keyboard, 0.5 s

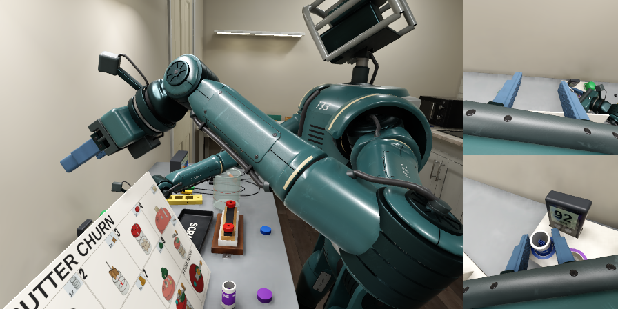R -326 451 653, -64 58 -49, -61 0 79, 36. L -221 140 434, -81 57 15, 19 1 98, 61. Base. Camera 499, 1 28 96, 100 -4 0

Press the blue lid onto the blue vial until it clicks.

R> d12 r26 w9 z3
